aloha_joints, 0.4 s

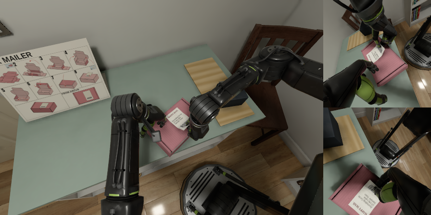R joints 75 14 -89 97 74 -94 -100, 436 -21 902, 61 -5 -79, -79 -10 -60, 0, tips 13 44 122, 17 54 124, 2 52 123, -11 43 56, -22 42 51. L joints 67 27 -63 78 83 -86 -50, 517 114 932, 1 25 -97, 7 96 25, 73, tips 15 -3 125, 24 -91 126, 7 -91 125, -10 -40 66, -22 -39 60. Torso joints 451. Base. Camera 344 233 1471, 35 -35 -87, -71 -71 0
[1.165, 0.474, -1.093, 1.359, 1.452, -1.505, -0.866, 0.76, 0.015, -0.003, 0.125, 0.024, -0.091, 0.126, 0.007, -0.091, 0.125, -0.010, -0.040, 0.066, -0.022, -0.039, 0.060, 1.311, 0.248, -1.558, 1.700, 1.289, -1.645, -1.740, 0.00, 0.013, 0.044, 0.122, 0.017, 0.054, 0.124, 0.002, 0.052, 0.123, -0.011, 0.043, 0.056, -0.022, 0.042, 0.051, 0.451, 0.000, 0.000, 0.000]

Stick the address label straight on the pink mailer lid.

[1.211, 0.230, -1.141, 1.106, 1.443, -1.538, -1.028, 0.76, 0.015, -0.003, 0.124, 0.024, -0.090, 0.126, 0.007, -0.090, 0.125, -0.010, -0.040, 0.067, -0.021, -0.039, 0.060, 1.314, 0.255, -1.561, 1.706, 1.290, -1.644, -1.762, 0.00, 0.016, 0.066, 0.111, 0.020, 0.038, 0.116, 0.005, 0.042, 0.117, -0.011, 0.043, 0.055, -0.021, 0.042, 0.051, 0.451, 0.000, 0.000, 0.000]
